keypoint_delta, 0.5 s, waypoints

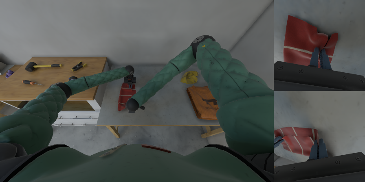R -53 717 371, -14 90 42, 1 42 -91, 3. L -63 730 598, 1 100 -5, 100 -1 0, 7. Base. Head 0 53. Camera 1553, 0 80 60, 100 0 0

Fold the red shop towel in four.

R500500500500502496500498504 L500501477505500500496500500 B500500500 E500500
